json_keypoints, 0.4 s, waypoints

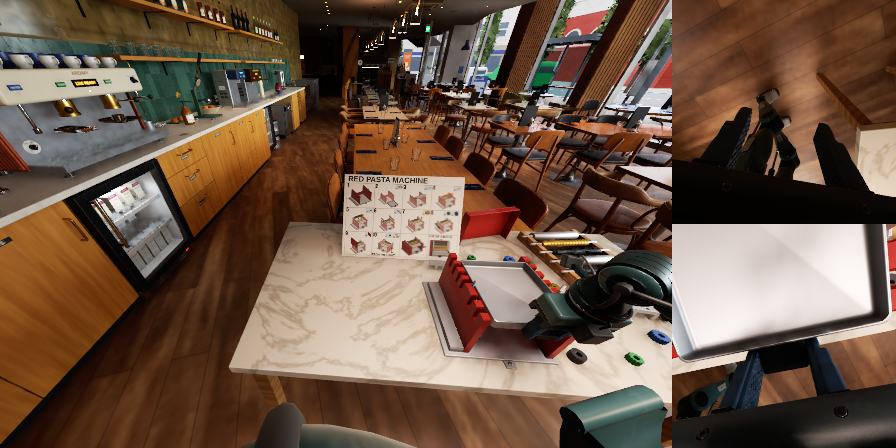R 272 -471 144, 16 -5 -99, -26 -97 1, 40. L 261 422 261, 0 -1 -100, 82 -58 0, 61. Base. Head -11 35. Camera 115 -17 585, 80 -16 -58, -19 -98 0
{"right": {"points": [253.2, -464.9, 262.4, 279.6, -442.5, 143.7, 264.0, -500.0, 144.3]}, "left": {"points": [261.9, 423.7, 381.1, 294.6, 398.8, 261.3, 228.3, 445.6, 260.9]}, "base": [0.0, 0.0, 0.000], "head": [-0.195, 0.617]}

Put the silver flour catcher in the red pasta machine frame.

{"right": {"points": [258.6, -468.4, 188.7, 281.2, -450.1, 69.6, 267.3, -498.3, 70.1]}, "left": {"points": [261.5, 423.6, 381.2, 294.2, 398.7, 261.4, 227.9, 445.4, 261.1]}, "base": [0.3, 0.3, 0.000]}
